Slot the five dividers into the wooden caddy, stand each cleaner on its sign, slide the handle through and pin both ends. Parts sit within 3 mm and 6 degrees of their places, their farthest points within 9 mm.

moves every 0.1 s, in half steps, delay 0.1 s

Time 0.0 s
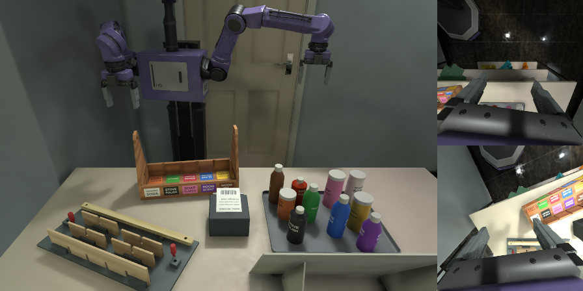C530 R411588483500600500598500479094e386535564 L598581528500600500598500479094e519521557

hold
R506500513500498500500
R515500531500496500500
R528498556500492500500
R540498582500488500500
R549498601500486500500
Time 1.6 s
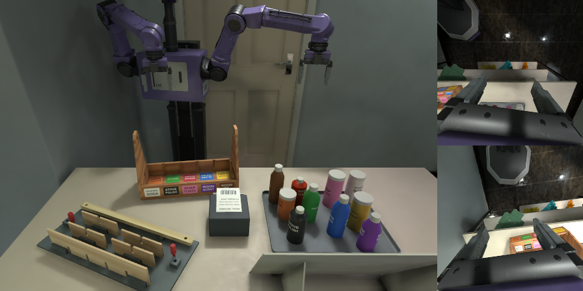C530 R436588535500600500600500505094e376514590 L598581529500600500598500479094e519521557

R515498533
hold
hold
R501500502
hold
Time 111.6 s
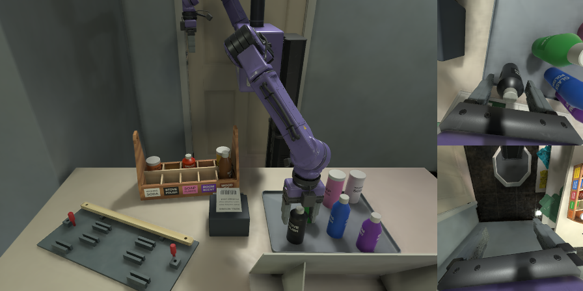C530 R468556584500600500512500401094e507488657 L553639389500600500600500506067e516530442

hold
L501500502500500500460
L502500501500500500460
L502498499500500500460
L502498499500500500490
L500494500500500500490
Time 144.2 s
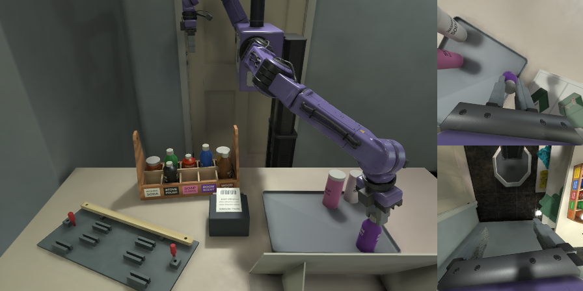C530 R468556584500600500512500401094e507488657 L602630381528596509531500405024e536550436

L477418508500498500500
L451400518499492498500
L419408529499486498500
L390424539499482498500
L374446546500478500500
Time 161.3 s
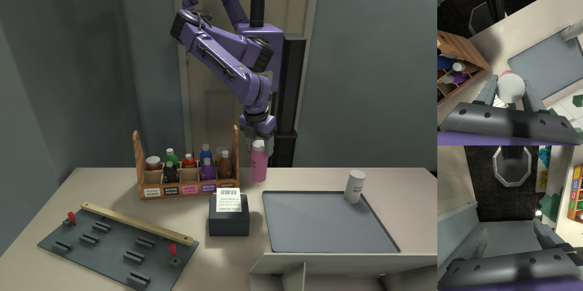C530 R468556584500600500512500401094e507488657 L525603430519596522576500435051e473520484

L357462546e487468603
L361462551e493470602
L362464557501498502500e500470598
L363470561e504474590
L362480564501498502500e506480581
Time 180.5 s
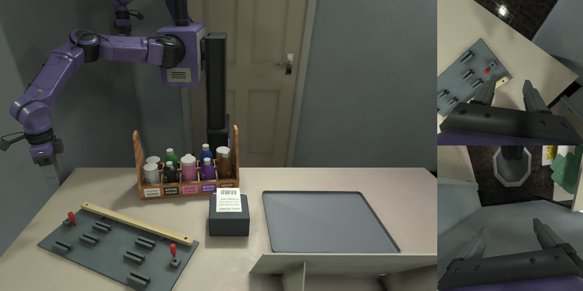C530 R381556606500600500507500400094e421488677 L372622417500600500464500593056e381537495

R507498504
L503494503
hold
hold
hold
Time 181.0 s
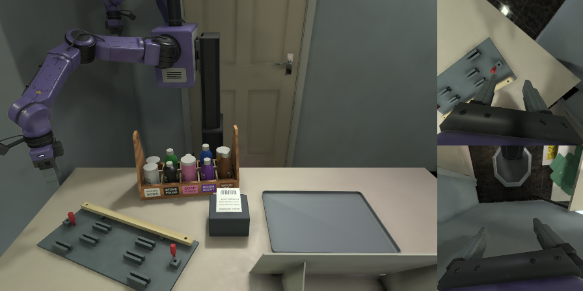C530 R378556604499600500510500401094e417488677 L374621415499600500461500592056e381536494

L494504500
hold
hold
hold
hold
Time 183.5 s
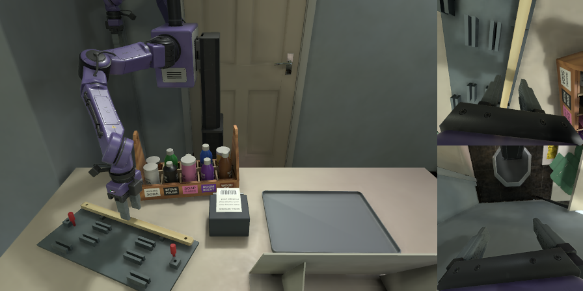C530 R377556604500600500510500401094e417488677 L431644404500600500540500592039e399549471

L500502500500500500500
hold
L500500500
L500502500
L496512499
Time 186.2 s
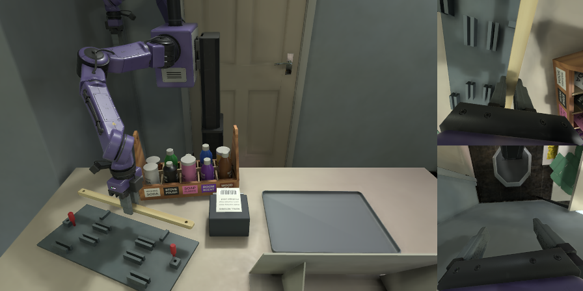C530 R377556604500600500510500401094e417488677 L432636407499600499536501593020e395542474

L546390589504476505500
L548398599504474505500
L551402602504474505500e476438548
L552404604504472505500e480444547
L552404604503472503500e484448546
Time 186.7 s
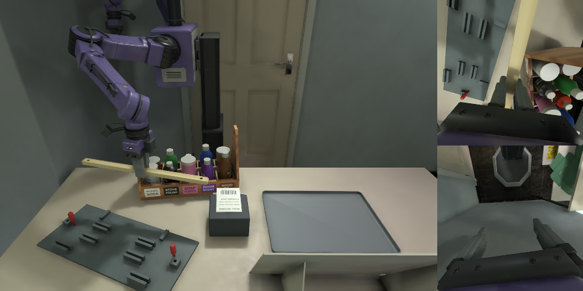C530 R377556604500600500510500401094e417488677 L441615425496600500520501598020e390529483

L552406604502472506500e488446545
L552408606502472506500e492454540
L554416610502470506500
L554432610502470506500
L545474593503474503500
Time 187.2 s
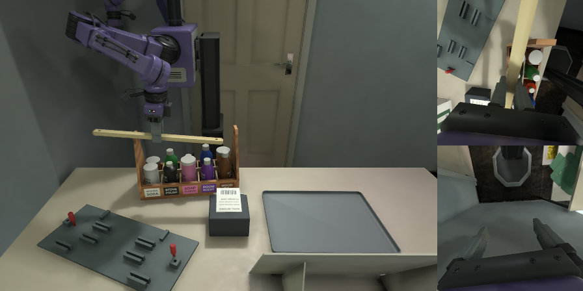C530 R377556604500600500510500401094e417488677 L451597446492600499501501600020e388519491

L535516571503482503500e502502493
L521540544502490501500
L512544521
L504530507
hold
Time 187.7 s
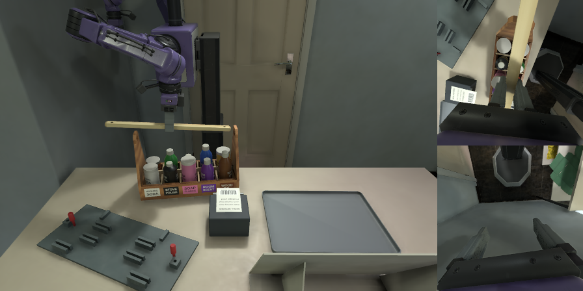C530 R377556604500600500510500401094e417488677 L456600457490600499491500600020e389520490

hold
hold
hold
hold
hold
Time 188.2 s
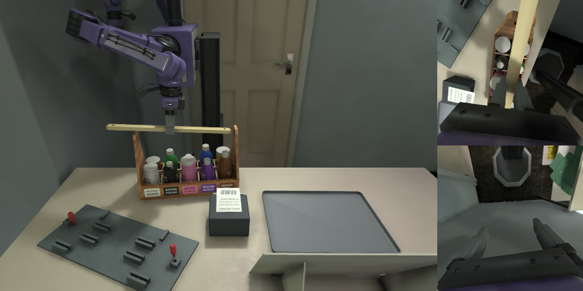C530 R377556604500600500510500401094e417488677 L456601457490600499491500600020e389520489

hold
hold
L506508500
L515514500
L521514500500498500500
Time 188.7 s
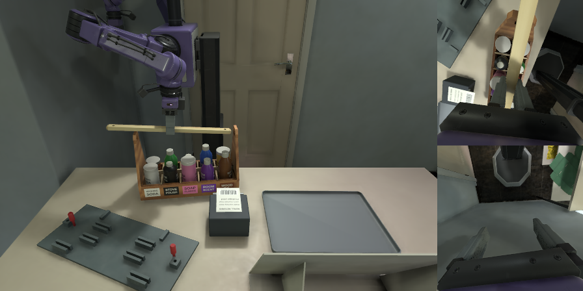C530 R377556604500600500510500401094e417488677 L457602457490600499491500600020e389521488

L523510502
L526506503
L528502505
L541502505e523516464
L557504505e535518453
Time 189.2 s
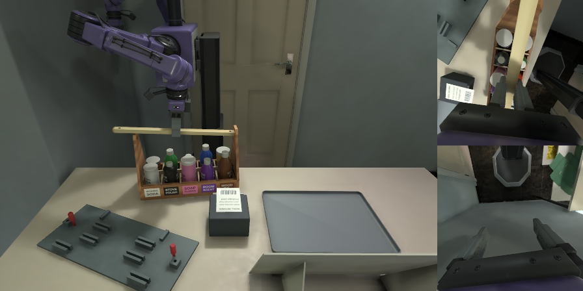C530 R377556604500600500510500401094e417488677 L463604458490600499490500599020e393522483

L576508506e551522438
L589508506e564522432
L590508508
L581508508499500498500
L556510507500500494500
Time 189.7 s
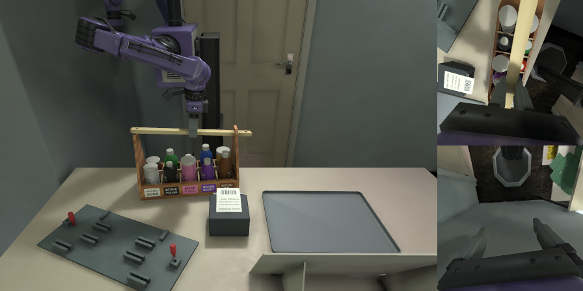C530 R377556604500600500510500401094e417488677 L479605459490600499490500599020e405526471

L530512504499500490500
L511514501500500485500
L502516501501500483500
L501512502
L501508502502500491500
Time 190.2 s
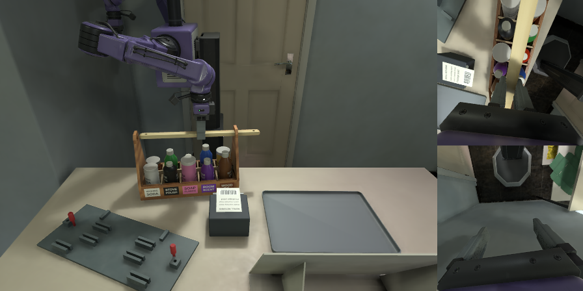C530 R377556604500600500510500401094e417488677 L482608459498600499490500599020e405528470

hold
hold
hold
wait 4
L496498499499502502500
L489498499
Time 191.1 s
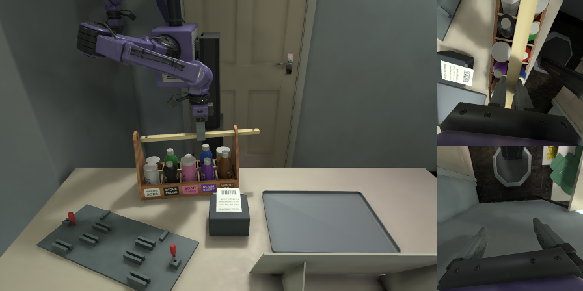C530 R377556604500600500510500401094e417488677 L482609459500600500490500599020e403528471

L485498500
L484500500
L483500499
L479500500
L468500498
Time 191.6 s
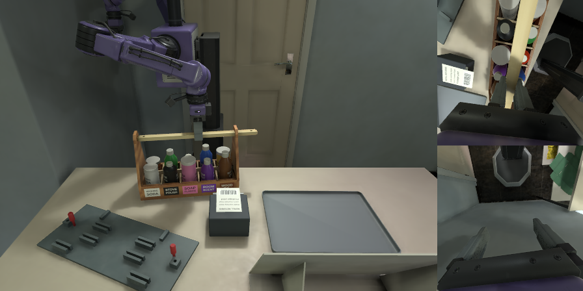C530 R377556604500600500510500401094e417488677 L480608459499600499491501600020e401527473

L458500497e467496530
L451500497
L453500496
L466500497
hold
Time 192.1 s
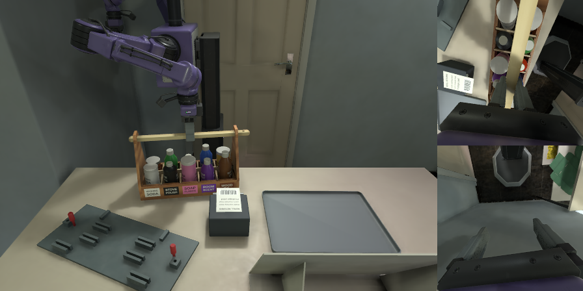C530 R377556604500600500510500401094e417488677 L471609459500600499490501600020e394526479

hold
hold
hold
hold
L500500500500500500513
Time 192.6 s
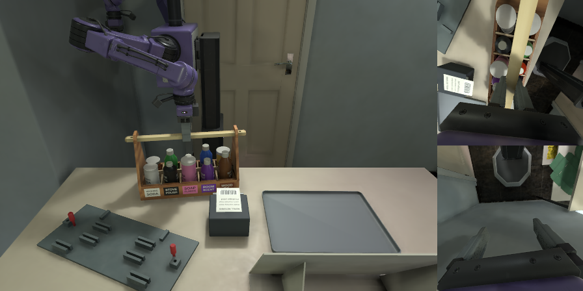C530 R377556604500600500510500401094e417488677 L470609458500600499491501600020e394526480

hold
hold
hold
L500486500
L498460499
L485440483
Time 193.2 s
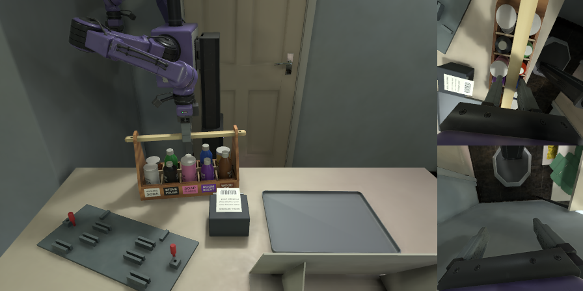C530 R377556604500600500510500401094e417488677 L470607458500600499490501600033e394525481

L461434459e477480538
L437450430e474486541
L417478411e475492536
L405508400e482500524
L401528393e489506511
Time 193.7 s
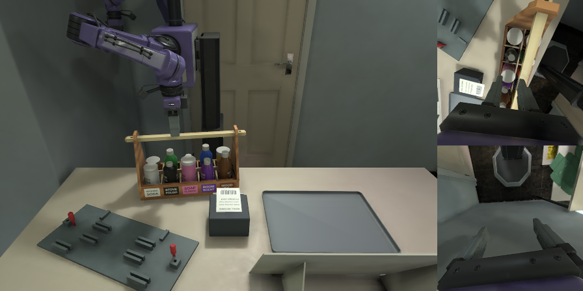C530 R377556604500600500510500401094e417488677 L458599445500600500491500600033e389523487

L398540396500498500500e492514502
L395546401e493518498
L389550408e493520498
L383552416e493522498
L379554424e491528498
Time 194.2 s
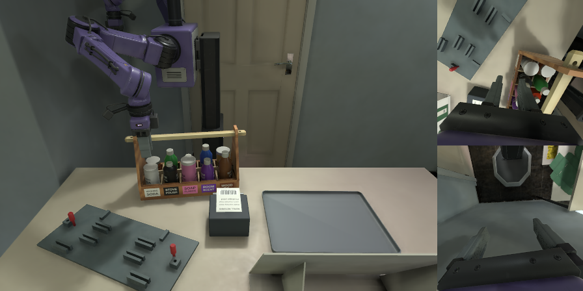C530 R377556604500600500510500401094e417488677 L440606427500600500490500599033e388525488

L375554433499498502500e489532499
L371554439
L368552445
L365552448e493538496
L364552453498498501500e494542493
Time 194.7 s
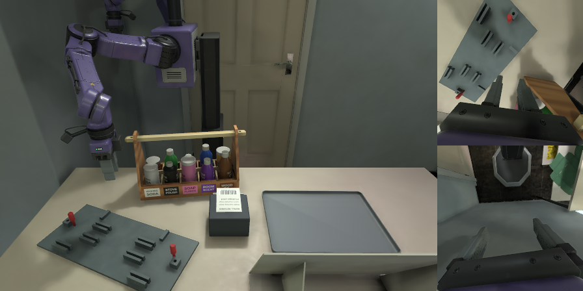C530 R377556604500600500510500401094e417488677 L412618413500600500489500599033e386532487

L363554457e497548488
L364554461e501552483
L378558466e507556479
L399562472e510560476
L430562480
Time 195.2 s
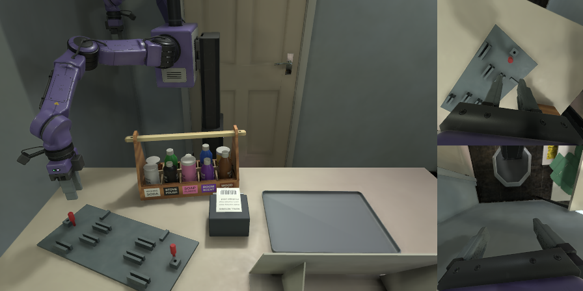C530 R377556604500600500510500401094e417488677 L387629405501600500488500599033e386543484

L459554489
L484540494
L496524499
hold
hold
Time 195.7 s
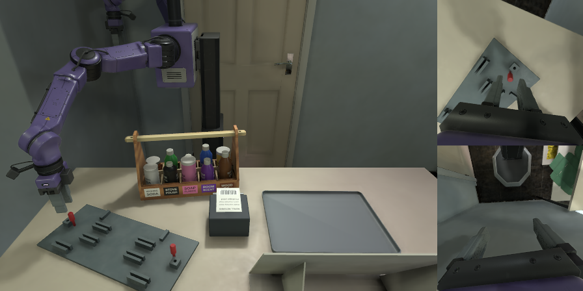C530 R377556604500600500510500401094e417488677 L382637404500600500488500599033e388549481

hold
hold
L502514499500498500500
L502526501
L501540502
L501548502
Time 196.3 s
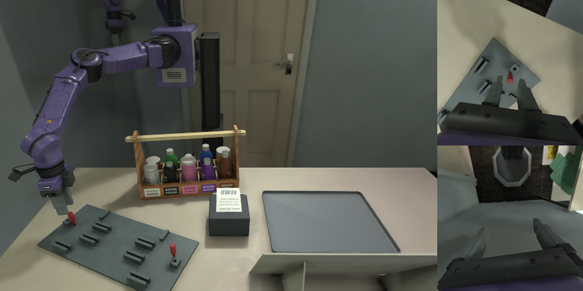C530 R377556604500600500510500401094e417488677 L382640404500600500487500599033e388551481

L500550500
L500546500
L500532500
hold
hold
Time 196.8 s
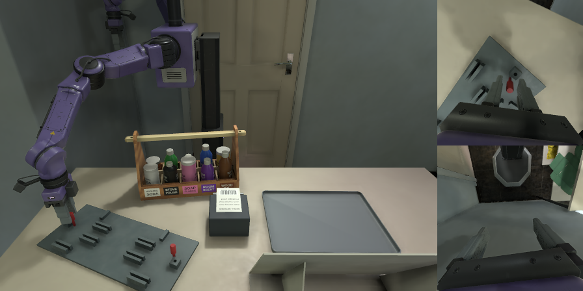C530 R377556604500600500510500401094e417488677 L382648404500600500487500599033e390556479

hold
hold
L500500500500500500467
hold
hold
hold
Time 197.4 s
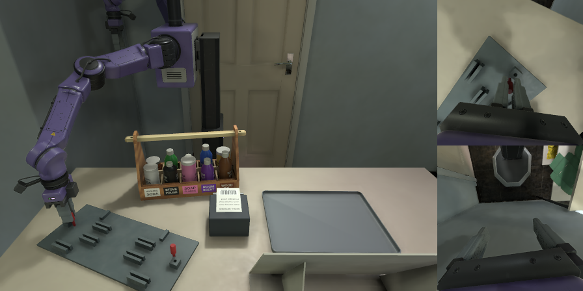C530 R377556604500600500510500401094e417488677 L382648404500600500487500599013e390556479

L501486502e495494504
L501462502e488482510
L507434510
L520414526
L536402546
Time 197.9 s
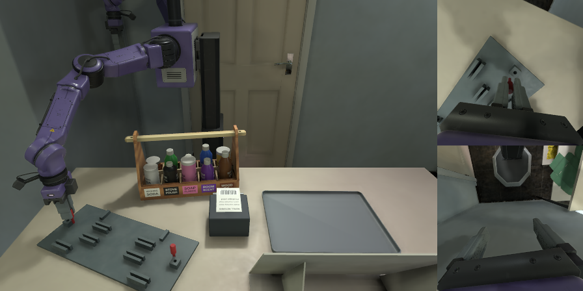C530 R377556604500600500510500401094e417488677 L382644404500600500487500599013e388553481

L551400563e463408562
L560400575502502499500e467412567
L566404581e472418572
L569406584e479422572
L572408586e485426573
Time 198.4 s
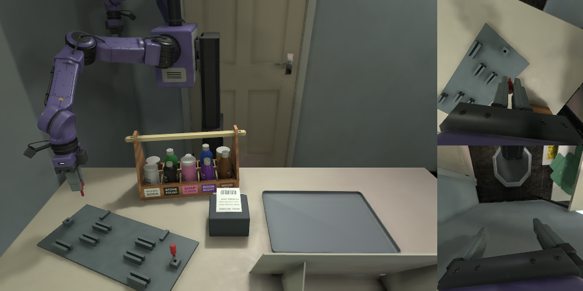C530 R377556604500600500510500401094e417488677 L393623417499600499488501599013e380533495

L572410588e491430573
L572410588502502499500e495436572
L572410588
L570410588
L570412588e506448573
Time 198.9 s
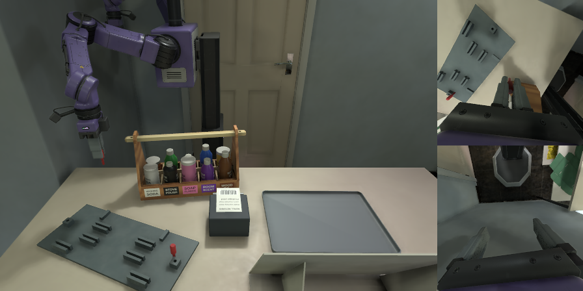C530 R377556604500600500510500401094e417488677 L407605434499600499489501599013e379519510

L570414588501502498500e508456573
L567428583e508466564
L560450575e506476552
L547480555e503490532
L528508534e499502513
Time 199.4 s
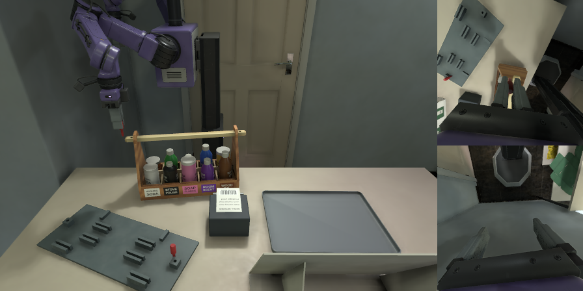C530 R377556604500600500510500401094e417488677 L419590451499600499490501599013e381512522

L513520515e498506499
Le497506497
L502508501
hold
hold
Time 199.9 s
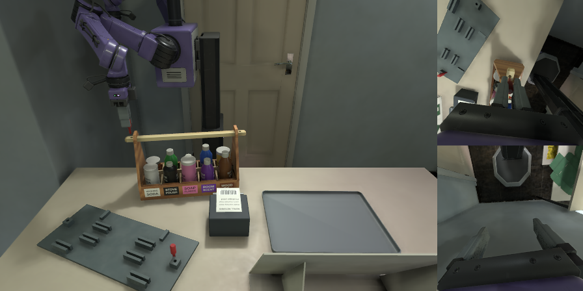C530 R377556604500600500510500401094e417488677 L422593454500600500490500599013e380513522

hold
L500500500
hold
hold
hold
hold
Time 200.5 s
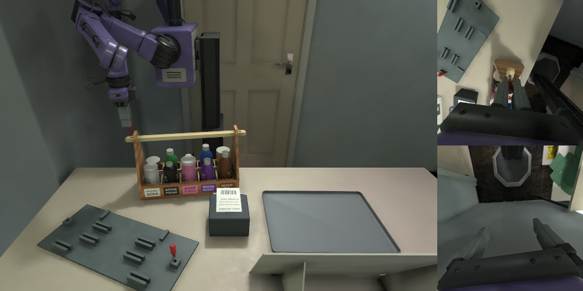C530 R377556604500600500510500401094e417488677 L422592454500600500490500599013e380513522

L500506500
L500514500
L500520500
L500522500
L500524500
L500526500
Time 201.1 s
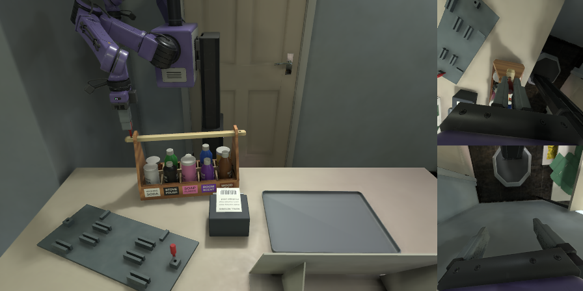C530 R377556604500600500510500401094e417488677 L422596454500600500490500599013e380514521

L500530500e495514489
L500538500e494518485
L500548500e493520483
L499552498e493520481
L499546498504500501500
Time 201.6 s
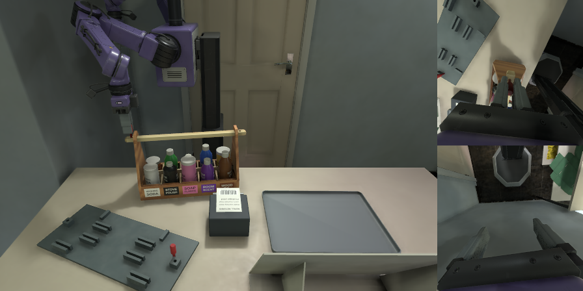C530 R377556605499600499510499401094e417488677 L422600454500600499490502599014e379516520

hold
hold
hold
hold
L498512499
L498504501500500500500
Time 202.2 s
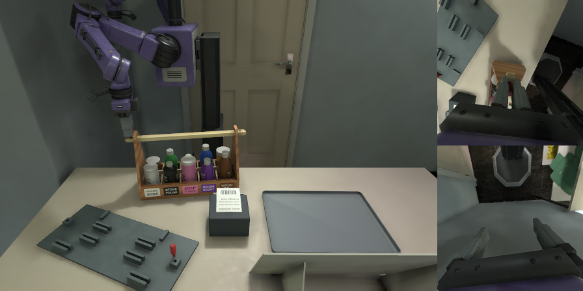C530 R377556605500600499510499401094e417488677 L422602454500600499490501599013e379517519

L498502501
hold
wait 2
L500500500
hold
hold
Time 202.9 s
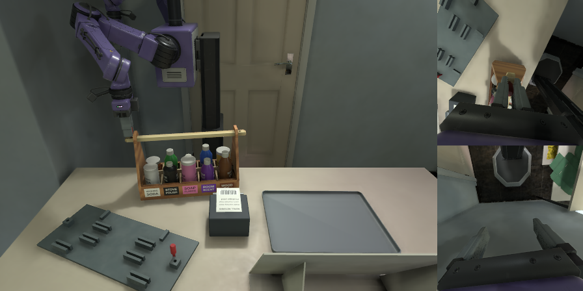C530 R377556604500600500510500401094e417488677 L422602454500600499490501599013e379516520

hold
L500500500500500500519
hold
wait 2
L500498500
L500482500
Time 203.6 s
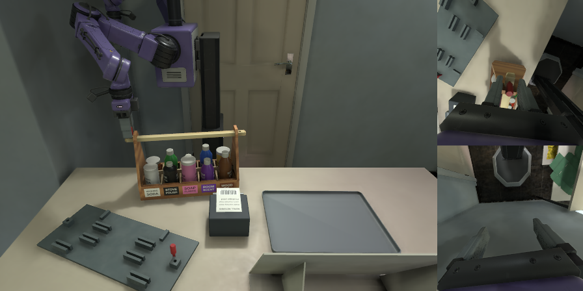C530 R377556604500600500510500401094e417488677 L422602454500600499490501599032e379516519

L500460500
L500440500500496500500e510480520
L502430501502492499500e510478522
L504444501502484499500
L506470500502478499500
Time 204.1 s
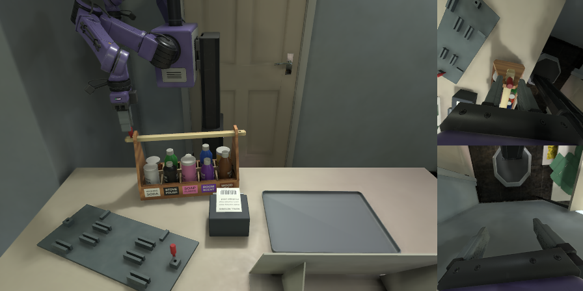C530 R377556604500600500510500401094e417488677 L422592454500600499487501599032e380513523

L506496500502476499500
L506512498500478500500
L504514499
L502510499500492500500
hold
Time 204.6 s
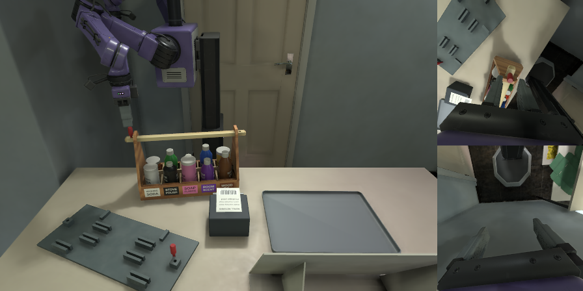C530 R377556604500600500510500401094e417488677 L423592454500600500474500597032e381512522

hold
hold
L500500500500500500468
hold
hold
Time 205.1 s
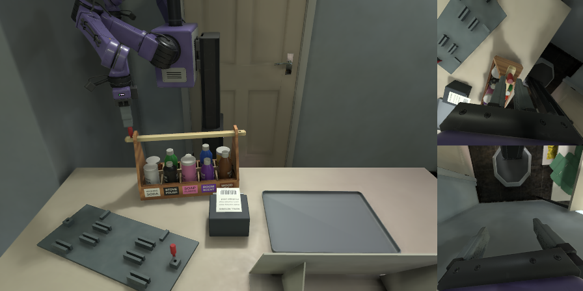C530 R377556604500600500510500401094e417488677 L423592454500600500473500596000e381512522

hold
L501500502
L502508501
L502516501
L502524501
L502528501e493514490
L501530502e493516490
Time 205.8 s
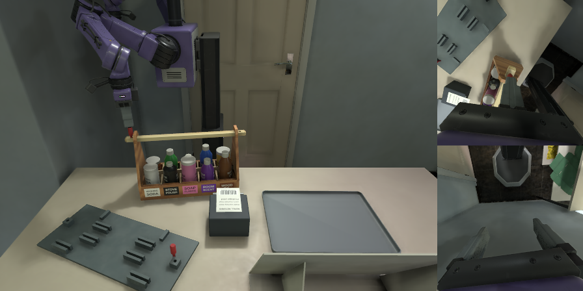C530 R377556604500600500510500401094e417488677 L423594454500600500473500596000e380513521

L501534502
L501544502
L502552499
L501548498
hold
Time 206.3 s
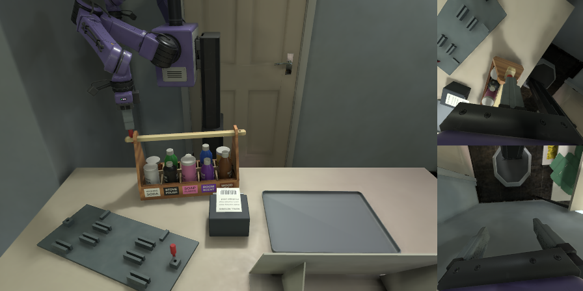C530 R377556605499600499510499401094e417488677 L423597454500600498473501596000e380514520

L500536500
hold
hold
hold
L500518500
L500500500e502500499
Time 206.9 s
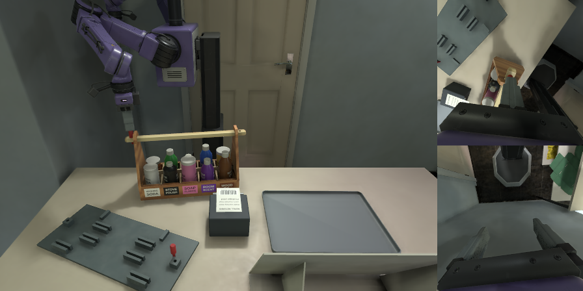C530 R377556605499600499510499401094e417488677 L423597454500600498473502596000e380514520

L500480500e502494508
L500466500e505490511
L500462500e505488511
hold
hold
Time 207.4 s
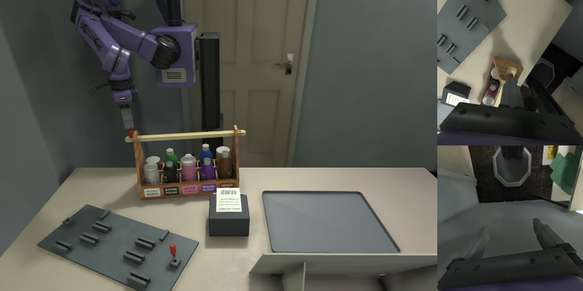C530 R377556604500600500510500401094e417488677 L423593454500600500473500596000e380513522

hold
hold
hold
hold
L507494490500508500533
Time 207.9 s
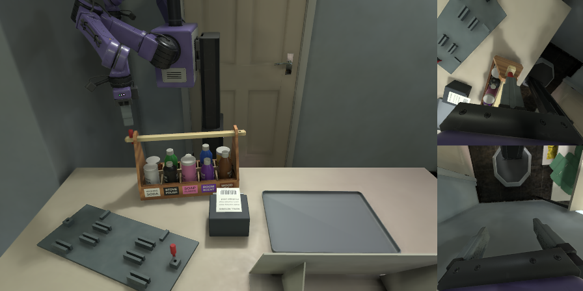C530 R377556604500600500510500401094e417488677 L423592454500600500473500596000e381513522

L516492475499516498500
L525498456501526496500
L533510439500536494500e504516432
L538520429502542493500e505524420
L541528424500546492500
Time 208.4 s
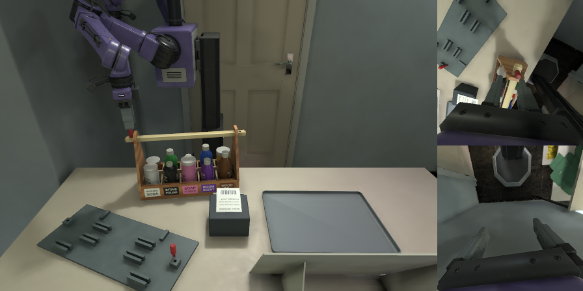C530 R377556604500600500510500401094e417488677 L427592447502600501488500599033e381514512

L542532422500546492500
L542536422498548492500
L544538419498548492500e518536422
L544540419498548492500e519540426
L543540417495548491500e521544428
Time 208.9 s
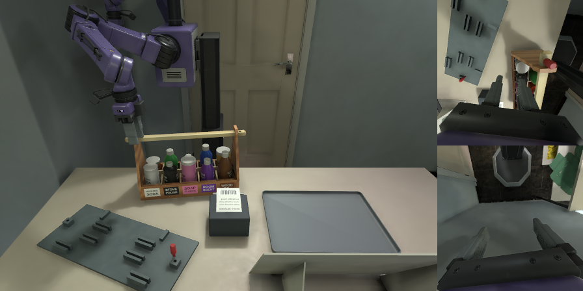C530 R377556604500600500510500401094e417488677 L435598433507600500517499599033e384519499

L541540418496548493500
L542540420496548493500
L542540420494548493500
L544540419494548493500
L541538418494548493500e538540442
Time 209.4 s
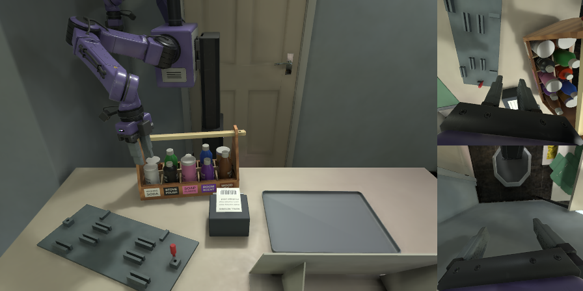C530 R377556604500600500510500401094e417488677 L444607415512599494551499586033e391527482

L541540418492548494500e540542443
L541540416492548494500
L541540418492548494500
L539538416492548494500
L539538418490548494500
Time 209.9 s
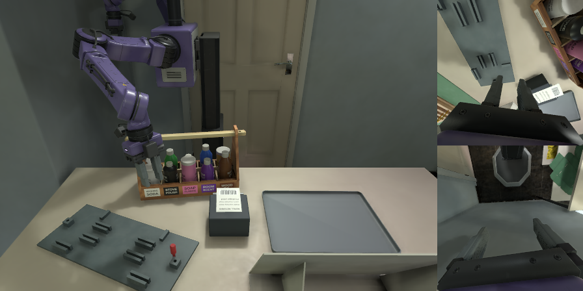C530 R377556604500600500510500401094e417488677 L453615399513598486576499565033e401535471

L539538416491548496500
L539540416491548496500
L539540416491548496500e576542454
L538542419491548496500e578544459
L536546421491546498500
